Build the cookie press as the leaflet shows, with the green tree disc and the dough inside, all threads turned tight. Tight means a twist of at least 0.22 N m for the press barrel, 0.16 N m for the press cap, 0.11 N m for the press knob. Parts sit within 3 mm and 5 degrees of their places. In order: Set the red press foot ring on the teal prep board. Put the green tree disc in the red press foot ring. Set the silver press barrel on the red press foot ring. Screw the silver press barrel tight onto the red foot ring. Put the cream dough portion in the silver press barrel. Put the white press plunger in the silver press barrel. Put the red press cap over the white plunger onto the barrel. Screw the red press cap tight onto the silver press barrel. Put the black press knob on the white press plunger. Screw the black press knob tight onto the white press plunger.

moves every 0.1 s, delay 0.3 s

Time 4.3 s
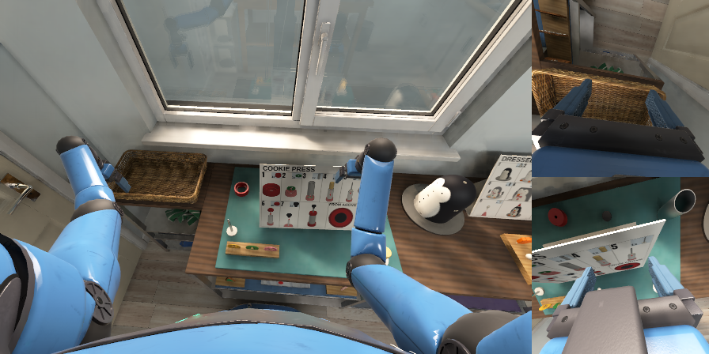C554 R580667367503597526600499492094e563644281 L358682370500600500400500508094e406621306

L559506518503503498500
L559508518504504497500
L559510517505504497500
L559512516506504497500
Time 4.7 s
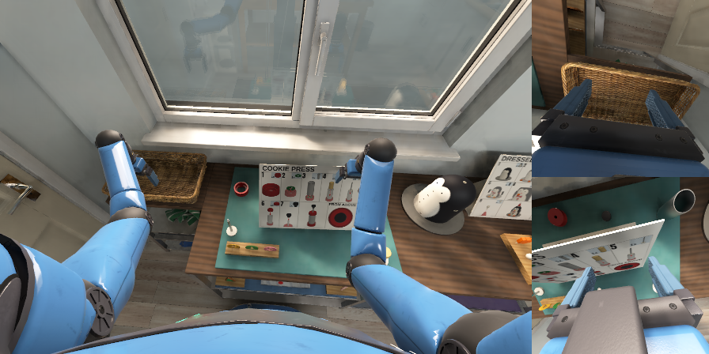C554 R580667367502597526600500492094e563644281 L384683378501600502400500510094e419629305

L558514515507504498500
L558515515507504498500
L558517515507505497500
L557519514508505497500
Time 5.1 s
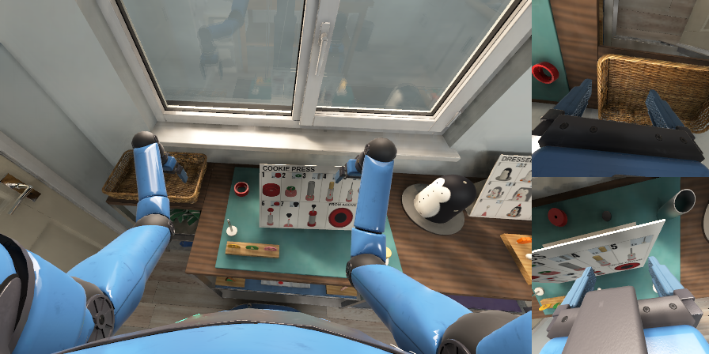C554 R580667367503597526600499492094e563644281 L411689386504599511401503516094e431635303

L556522513508505497500
L555525512508505497500
L554527511509506498500
L554529510510506498500
